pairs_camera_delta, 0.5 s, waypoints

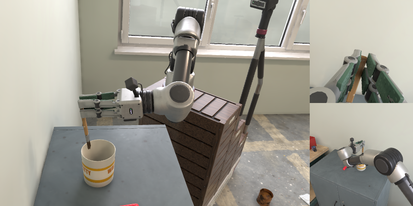R -181 8 706, -100 7 -5, -8 -51 85, 13. Camera 1536, 10 -86 -50

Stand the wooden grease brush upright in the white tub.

position x=-9 y=+75 z=+43 rotation rx=+0.1 ry=+0.1 rz=-0.1 grip=-13
